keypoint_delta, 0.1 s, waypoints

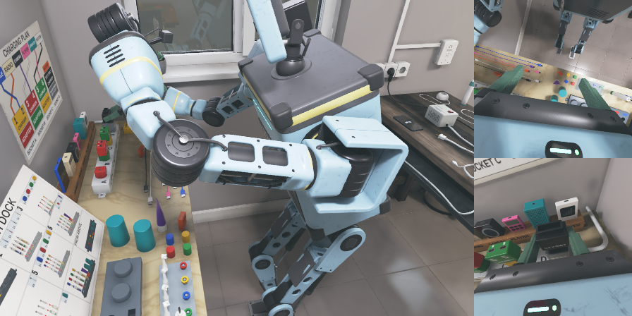R -551 663 1241, -89 41 -19, -21 0 98, 53. L -174 347 733, 35 90 26, 29 16 -94, 110. Base. Camera 1580, 1 58 82, 100 -2 0

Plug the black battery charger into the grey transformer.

R497521499500504512504504493 L498500502499500500499499500 B500500500
